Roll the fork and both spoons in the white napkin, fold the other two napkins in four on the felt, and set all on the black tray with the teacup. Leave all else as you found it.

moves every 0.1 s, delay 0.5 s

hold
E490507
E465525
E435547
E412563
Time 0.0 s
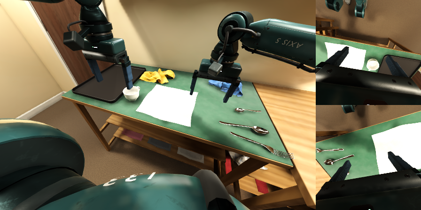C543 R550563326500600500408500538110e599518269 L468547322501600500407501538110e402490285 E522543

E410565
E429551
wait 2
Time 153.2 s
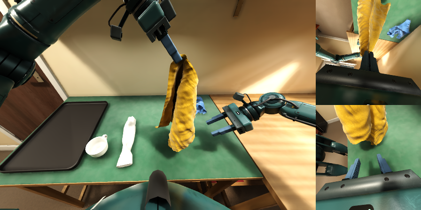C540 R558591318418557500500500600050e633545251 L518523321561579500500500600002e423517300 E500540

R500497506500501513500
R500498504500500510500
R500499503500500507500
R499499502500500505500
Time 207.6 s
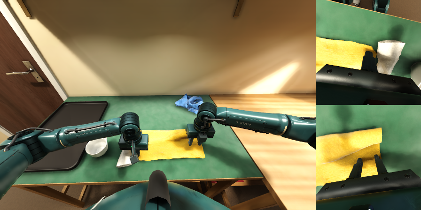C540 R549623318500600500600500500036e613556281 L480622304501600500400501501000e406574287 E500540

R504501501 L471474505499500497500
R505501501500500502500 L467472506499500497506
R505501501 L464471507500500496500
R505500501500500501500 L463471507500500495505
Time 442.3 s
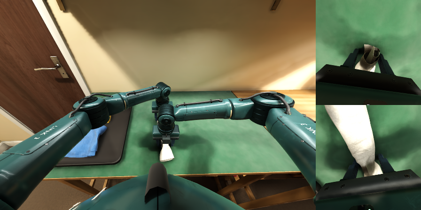C542 R512625313502600500600498500053e583554301 L511626352503600500600497499053e452559304 E500542

hold
L501501500
R502501500500500500493 L501501500500500499493
hold
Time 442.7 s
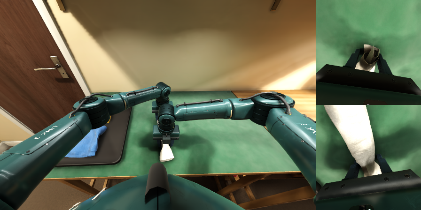C542 R512625313502600500600498500046e583554301 L511626352504600500600496499046e453559303 E500542

hold
hold
R501501501500500499493 L501501500500500500493
hold
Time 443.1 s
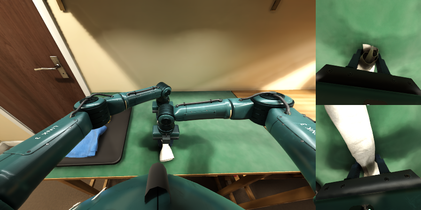C542 R512625313502600500600498500036e583554301 L511626352503600500600497499036e453559303 E500542

hold
L501501500
R501501500500501500493 L501501500500500499494
hold
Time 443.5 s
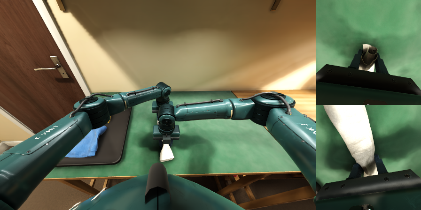C542 R512625313502600500600498500030e583554301 L511626352503600500600497499030e453559303 E500542

hold
hold
R501501500500500500494 L501501500500500500493
hold
hold
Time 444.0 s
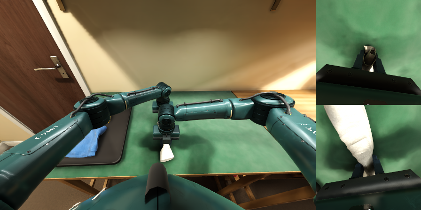C542 R512626313502600500600498499024e583554301 L511626351504600500600496499024e453559303 E500542

hold
R500501500500500500493 L501501501500500500494
hold
hold
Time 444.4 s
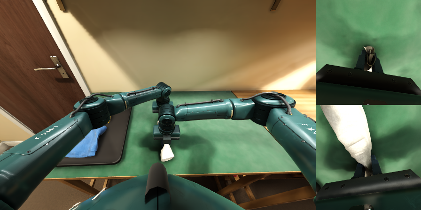C542 R513626313502600500600498499018e583554301 L511626351504600500600496499018e453559303 E500542

hold
R500501500499500500495 L500501500500499499495
hold
R499501501500500500496 L499502500500500500496
